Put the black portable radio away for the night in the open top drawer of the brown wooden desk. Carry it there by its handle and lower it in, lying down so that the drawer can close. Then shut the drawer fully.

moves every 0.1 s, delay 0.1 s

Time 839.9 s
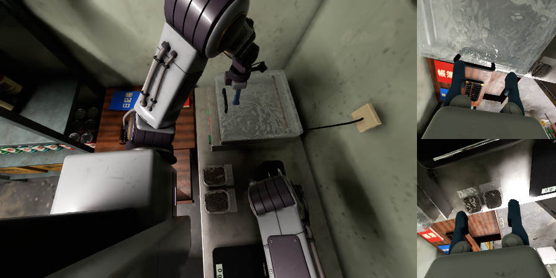C568 R534635256500600500506500400072e527558203 L525627349500600500506500400072e499531308

hold
R502500500500497500500
R505499500499492499500
R509498501498487498500
R512497501497482497500
R514497501497479496500
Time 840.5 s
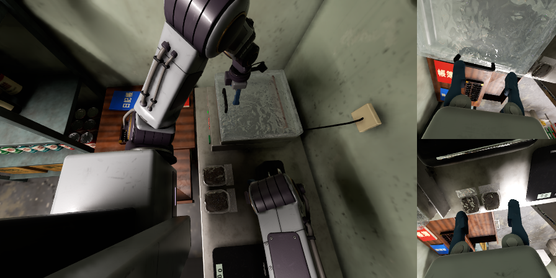C568 R536635256500600499514499401072e527557204 L525627349500600500506500400072e499531308

R514497501497478496500
R514497501497478496500
R515497501497478496500
R515497500497478496500
R515497501497478496500
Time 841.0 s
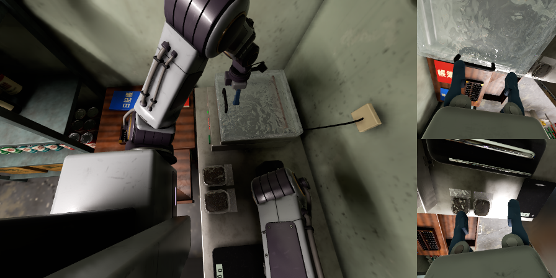C568 R543633256508600496549493413072e523554208 L525627349500600500506500400072e499531308

R514497501496478496500
R514497501496478496500
R515497501497478496500
R515497501497478496500
R515498501497478496500
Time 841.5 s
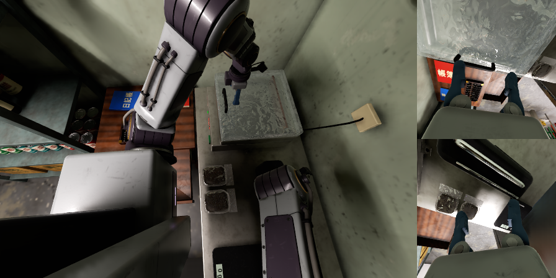C568 R548632256514599494572486432072e520552211 L525627349500600500506500400072e499531308

R515500501497478496500
R515503501497478496500
R516505502497478496500
R516506502497478496500
R516506501497478496500
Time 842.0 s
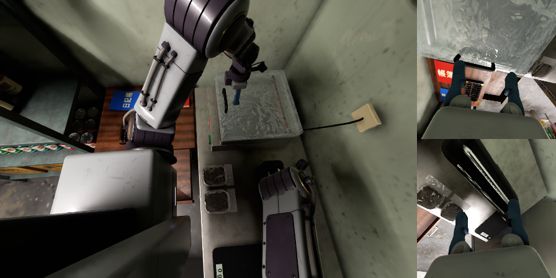C568 R556633257522597496591478465072e519551213 L525627349500600500506500400072e499531308

R515506501497478496500
R515506502497478496500
R514505502497480497500e504505499
R512504501498483497500e507506496
R508503500499489498500e507506495
